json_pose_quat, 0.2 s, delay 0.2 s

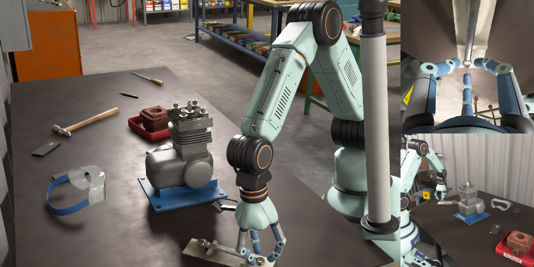R 137 425 39, -14 1 -99, -52 -85 6, 31, tips 0 -23 147, 20 12 146, -20 12 147. Base. Camera -22 1242 711, 32 -86 -41, -94 -34 0
{"arm": {"position": [0.137, 0.425, 0.039], "rotation": [0.014, 0.959, -0.273, -0.068], "gripper": 0.031, "thumb": [0.000, -0.023, 0.147], "index": [0.020, 0.012, 0.146], "middle": [-0.020, 0.012, 0.147]}, "base": [0.000, 0.000, 0.000]}

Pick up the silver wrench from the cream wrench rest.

{"arm": {"position": [0.137, 0.424, 0.024], "rotation": [0.014, 0.959, -0.274, -0.068], "thumb": [0.000, -0.024, 0.147], "middle": [-0.021, 0.012, 0.147]}}
